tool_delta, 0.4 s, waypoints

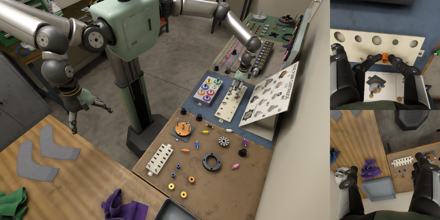R -321 522 384, 0 100 0, 68 0 73, 126, tips 0 -75 145, 23 74 147, 0 74 147, -23 74 147. L 446 844 840, -2 100 -3, 54 4 84, 11, tips 0 16 145, 23 -94 136, 0 -13 147, -23 -94 136. Base. Camera 1789, -5 78 62, 100 6 0

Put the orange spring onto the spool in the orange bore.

R500500500500500500500 L618412461500500500489t500497499i500497497m500505498r500500500 B500500500
